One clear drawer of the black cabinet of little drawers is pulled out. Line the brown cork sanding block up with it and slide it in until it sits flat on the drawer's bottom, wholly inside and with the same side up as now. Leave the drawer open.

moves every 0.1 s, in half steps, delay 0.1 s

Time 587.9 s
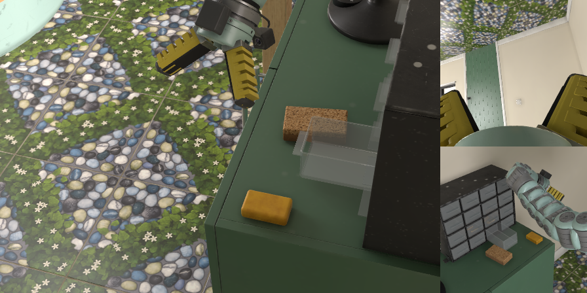C546 R481644415457563436583499444087e473617475

hold
R504502502499500496500
R510504502495500488500
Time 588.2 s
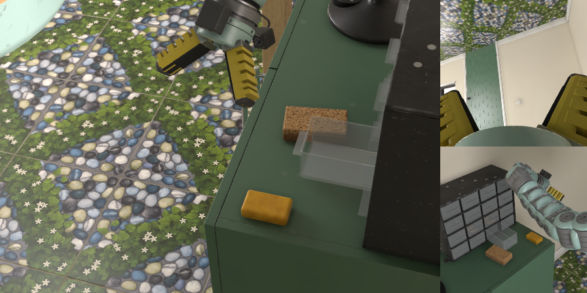C546 R481644415459564435583496444087e473617475

R520506504492502478500
R528510508490502469500
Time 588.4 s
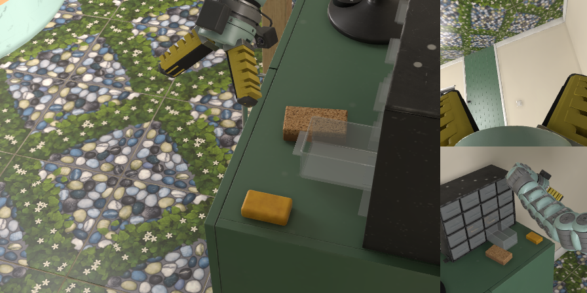C546 R483645415462565434582490443087e472618476

R529510509490502467500
R528510511493504467500e479520497
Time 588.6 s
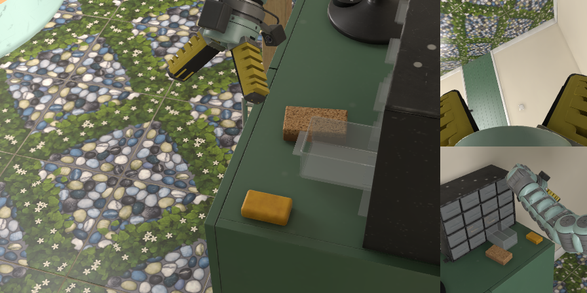C546 R487646417471567431579475443087e471618477

R525512510494504468500e473538478
R528516511494502465500e466544463
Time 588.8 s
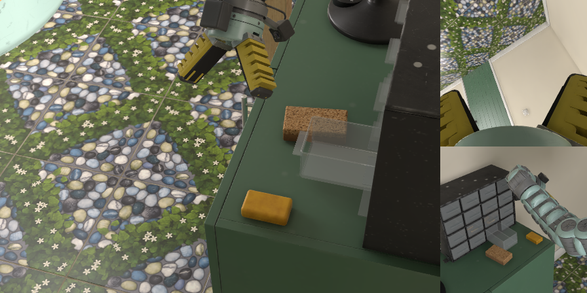C546 R489647417477568431575468443087e468622475

R530522517497504463500e468540459
R531526518500504463500e472534461
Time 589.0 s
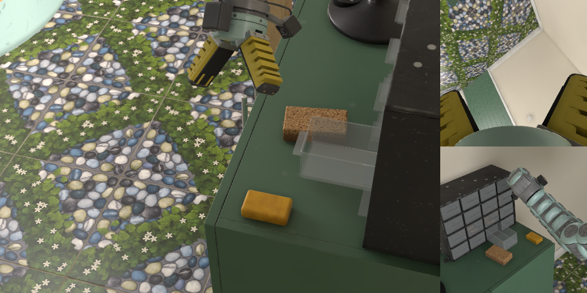C546 R492649419485569430570457443087e465626471

R528530521503504463500
R525530523504506462500
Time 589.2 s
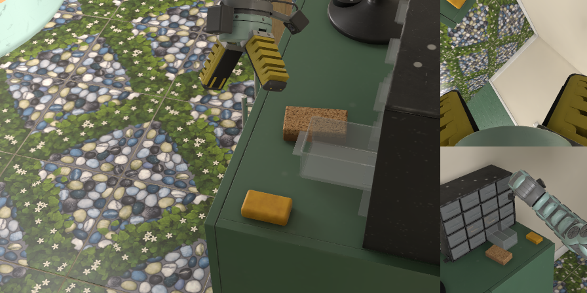C546 R495652422494571430563448442087e462629468

R525530526507508462500
R526532528510506463500
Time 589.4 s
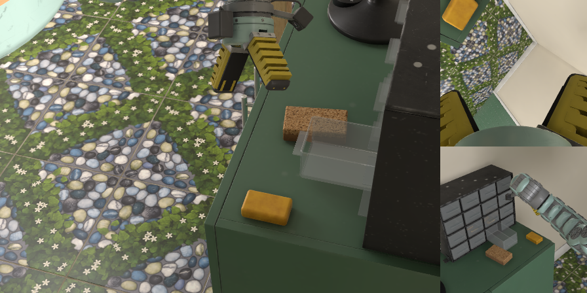C546 R498655425502573432554442439087e459632466

R522532529513506463500
R519534531516508463500
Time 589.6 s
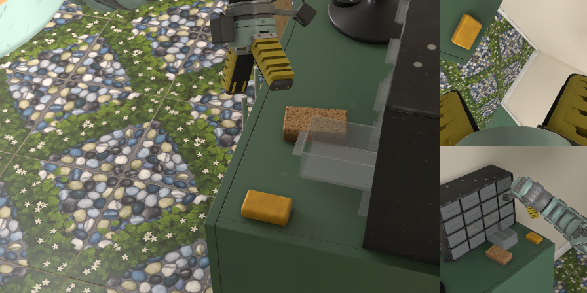C546 R500658428511575435544438436087e457634464

R519532534517508464500e479520484
R519532534520508468500e476516487
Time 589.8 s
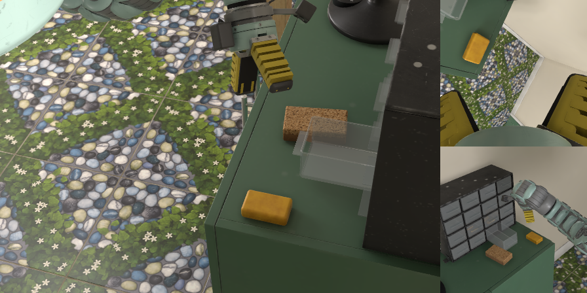C546 R502661431519577439534436431087e455637463

R516532537521508469500e477518488
R511534538524508469500e474524488
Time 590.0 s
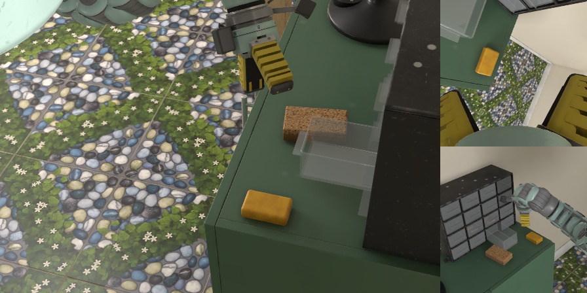C546 R504665435525579444525438425087e453639461

R511530541524508469500
R509528542526508472500
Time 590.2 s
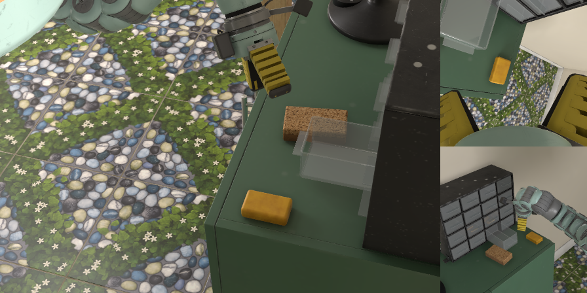C546 R505668440533580450516443420087e450641461

R508528543528508474500
R505526543529508475500
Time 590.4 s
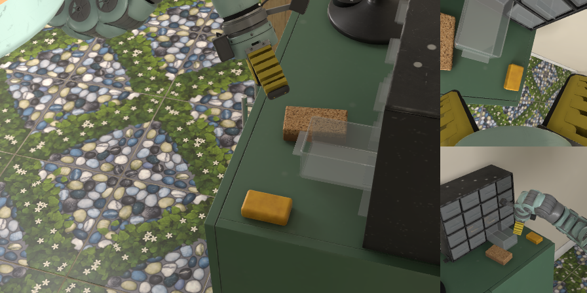C546 R506672445541581458507452413087e448645461

R504524544530510477500
R505520543530510477500
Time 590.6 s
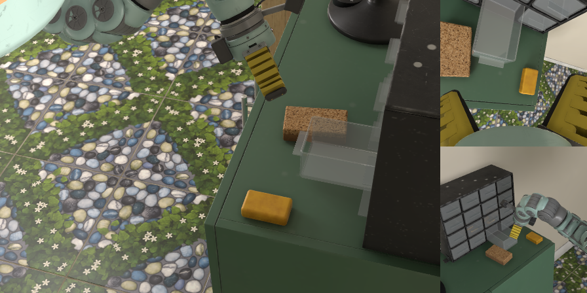C546 R506674450546582466500462408087e446648462

R504516544532510478500
R501514544533508480500
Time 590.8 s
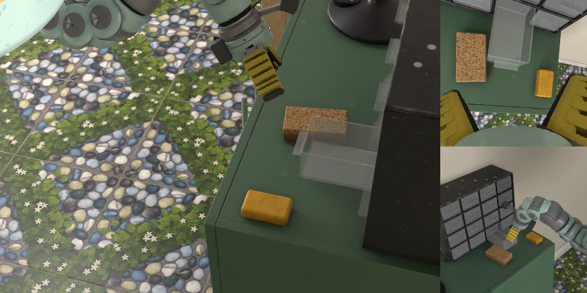C546 R506675454550582472495470405087e444651463

R498512544531508481500
R498508541530508483500
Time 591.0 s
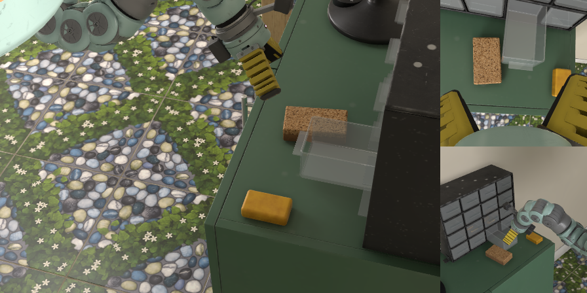C546 R506677459556581481489484402087e442654465

R500504537530508485500
R499502527522506489500
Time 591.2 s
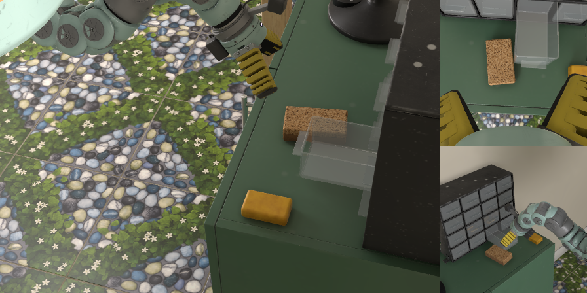C546 R506677463559580488486495401087e440656466

R497500518515504493500
R497500508507502496500
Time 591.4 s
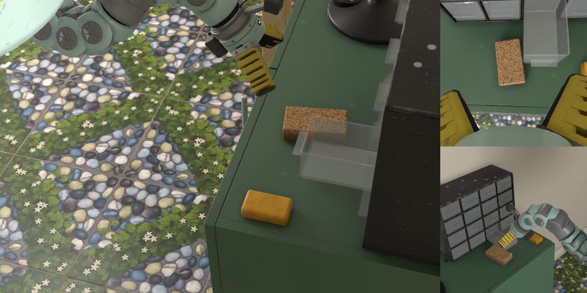C546 R506677464561579490485499401087e439657467

hold
hold
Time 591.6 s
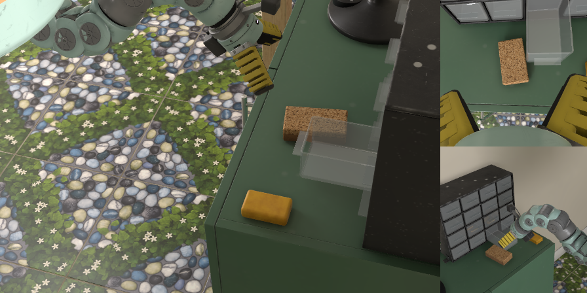C546 R505677464561578490485500401087e439658467

hold
R500506500
R500518500e502516499
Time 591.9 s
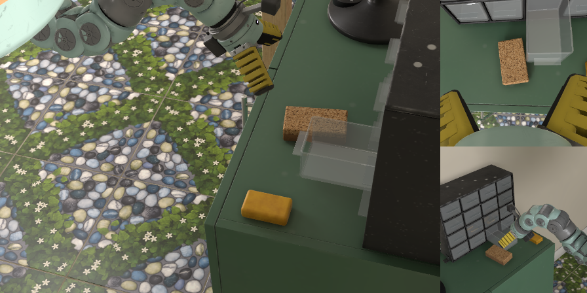C546 R505677464561579491485500401087e438658467

R500534500e502534499
R500548500e502546499
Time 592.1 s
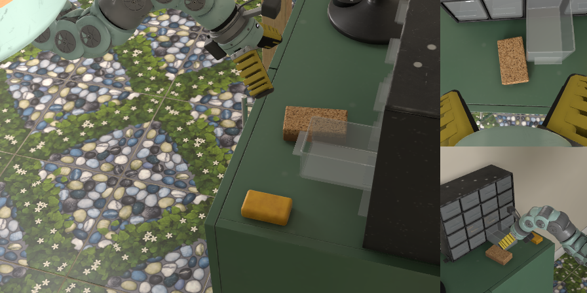C546 R505682464561579491485500401087e438661467

R502556499e498550501
R500550500e498546501
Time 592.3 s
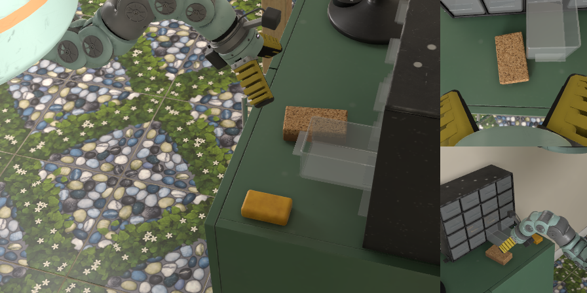C546 R506687464561579491485500401087e438666467

R500540500e500542500
R500538500e502540499
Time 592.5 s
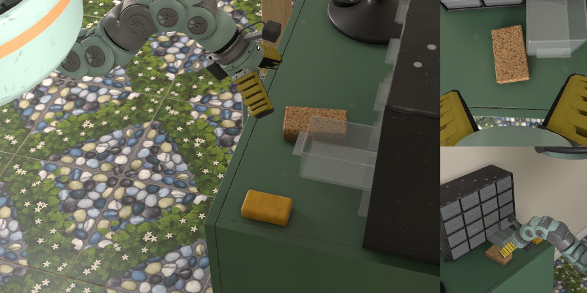C546 R505691464561579491485500401087e438671467

R500538500e502540499
R500528500e506534498
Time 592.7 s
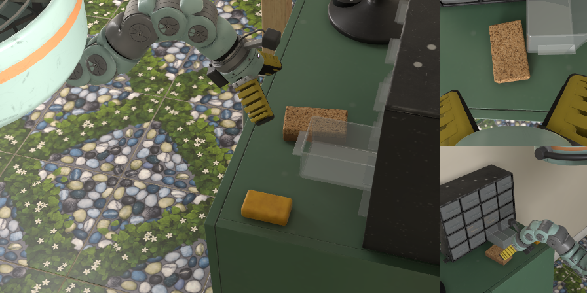C546 R505695464561579491485500401087e438675467

hold
hold
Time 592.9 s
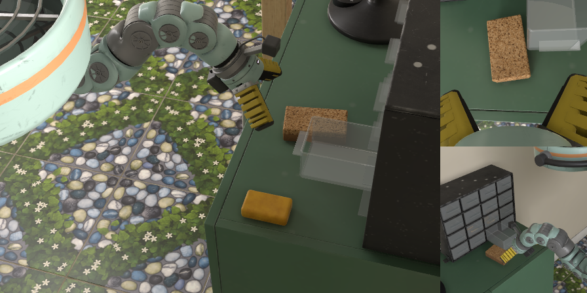C546 R506697464561578490485500401087e439678467

hold
hold
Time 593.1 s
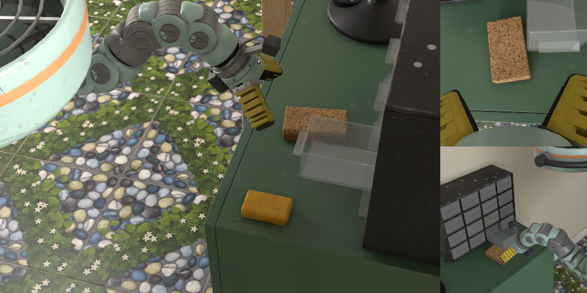C546 R506696464561578491485500401087e439677467

hold
hold
hold
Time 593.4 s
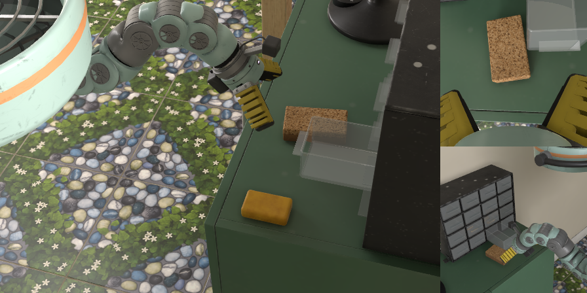C546 R506697464561579491485500401087e439677467

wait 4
R510514499
R521526500
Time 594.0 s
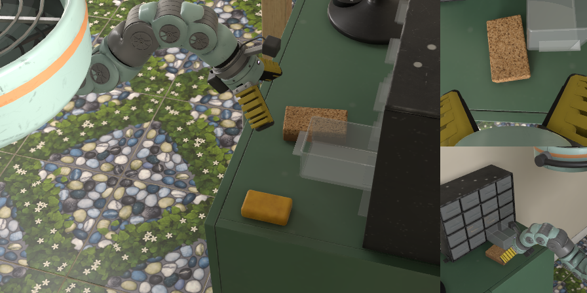C546 R506698464561579491485500401087e439678467

R527534501
R525534502
